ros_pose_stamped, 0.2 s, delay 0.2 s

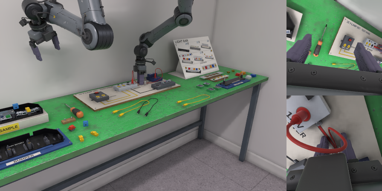R 409 -188 824, 0 0 -100, 100 -9 0, 30. L 216 367 1098, 36 -19 -91, 45 -82 35, 94. Base. Camera -950 412 1320, 84 -39 -37, -41 -91 2
right_pose: {position: {x: 0.4086, y: -0.1880, z: 0.8240}, orientation: {x: -0.739, y: -0.674, z: 0.001, w: 0.000}}
right_gripper: {position: 0.0296}
left_pose: {position: {x: 0.2159, y: 0.3666, z: 1.0983}, orientation: {x: 0.943, y: 0.261, z: 0.150, w: 0.142}}
left_gripper: {position: 0.0940}
base: {forward: 0.0000, left: 0.0000, turn_left: 0.000}

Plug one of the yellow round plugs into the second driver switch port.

right_pose: {position: {x: 0.4086, y: -0.1881, z: 0.8583}, orientation: {x: -0.738, y: -0.675, z: 0.000, w: 0.000}}
